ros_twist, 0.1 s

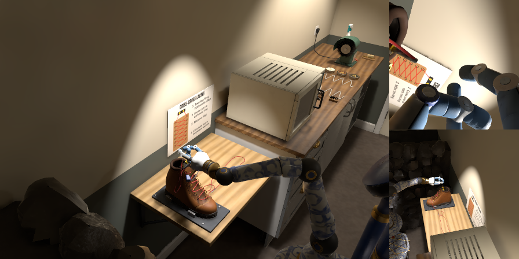R 723 50 1116, 95 -30 -9, 8 -4 100, 24, tips 0 29 102, 13 8 147, -13 8 147. Base. Camera 121 1125 2038, 38 -75 -54, -87 -48 5

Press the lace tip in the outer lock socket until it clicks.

twist: {linear: {x: 0.126, y: -0.048, z: 0.006}, angular: {x: 0.00, y: 0.00, z: 0.00}}
gripper: {position: 0.023}
thumb: {thumb_x: 0.000, thumb_y: 0.000, thumb_z: 0.000}
index: {index_x: 0.000, index_y: 0.000, index_z: 0.000}
middle: {middle_x: 0.000, middle_y: 0.000, middle_z: 0.000}
cmd_vel: {linear: {x: 0.000, y: 0.000}, angular: {z: 0.00}}
